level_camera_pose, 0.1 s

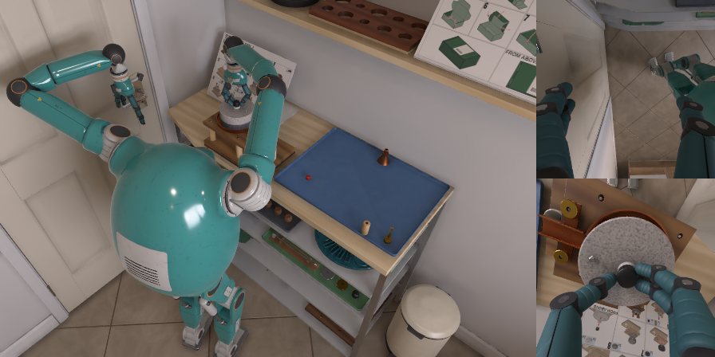R -123 982 1345, 0 100 0, -96 0 27, 22, tips 0 -20 145, 12 20 147, -12 19 146. L -510 959 1250, 1 100 0, 70 -1 -72, 126, tips 0 75 145, 12 -74 147, -12 -74 147. Base. Camera 1198, 0 73 69, 100 0 0
R469746586500600500404500527022t500500500i500500500m500500500 L373740562501600500570499428126t500500500i500500500m500500500 B500500500

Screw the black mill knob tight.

R469746586500600500402500479025t500499500m500502500
